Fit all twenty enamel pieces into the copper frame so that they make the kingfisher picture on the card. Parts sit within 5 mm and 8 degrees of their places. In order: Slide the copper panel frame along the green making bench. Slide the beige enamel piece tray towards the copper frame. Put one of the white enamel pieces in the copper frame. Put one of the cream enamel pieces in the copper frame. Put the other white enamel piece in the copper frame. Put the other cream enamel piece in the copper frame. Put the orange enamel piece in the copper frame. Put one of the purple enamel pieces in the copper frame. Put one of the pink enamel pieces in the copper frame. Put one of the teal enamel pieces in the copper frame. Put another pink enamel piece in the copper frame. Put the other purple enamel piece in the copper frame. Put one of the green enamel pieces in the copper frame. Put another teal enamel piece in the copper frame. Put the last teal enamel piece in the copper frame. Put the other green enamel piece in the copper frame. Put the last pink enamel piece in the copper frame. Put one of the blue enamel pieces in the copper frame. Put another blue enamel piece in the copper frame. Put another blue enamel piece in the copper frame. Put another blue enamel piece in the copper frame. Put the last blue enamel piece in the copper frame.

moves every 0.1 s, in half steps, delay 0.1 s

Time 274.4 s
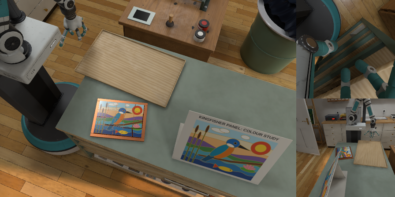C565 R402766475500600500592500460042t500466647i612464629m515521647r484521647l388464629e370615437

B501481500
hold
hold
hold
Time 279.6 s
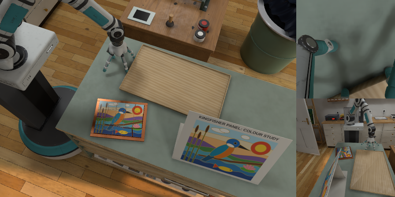C565 R471774442499600501592501462126t500466647i612464629m551573647r448573647l388464629e409636422

R587498461499498498500r501508496
R590498459r499503497
R590498459r495498499
R589498461500498498500r493494500
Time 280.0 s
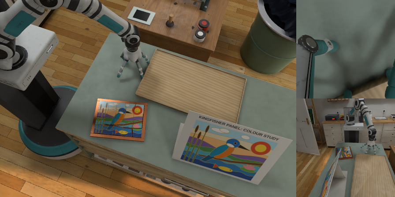C565 R491775433499600500593501462129t500466647i612464629m553574647r449577645l388464629e418645418

R589498461t500501500r494493502
R590498459r496491503
R589498461498498500500m500504498r501497502
R587498461m500506497r504501501
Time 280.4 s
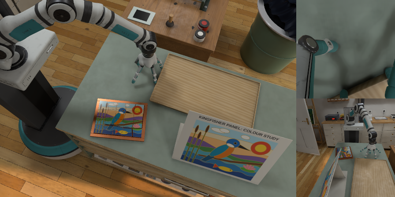C565 R512774424499600500593501464125t500466647i612464629m553570648r442569647l388464629e427660414

R580500465500500498500m500509496r504504500
R571498467t500499500m501511496r504505499
R557496474m501509497r502503499
R544496479m500504499
